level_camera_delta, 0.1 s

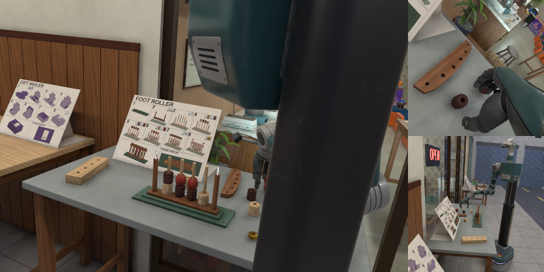R 222 425 970, 0 100 1, 14 -1 99, 62, tips 15 8 124, 21 85 125, 4 85 125, -13 86 122, -28 88 109. Base. Camera 504, 3 28 96, 100 -9 0

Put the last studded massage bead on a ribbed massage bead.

R489511506500501501500t500501500i500500500m500499500r500500500l500500500 B500500500
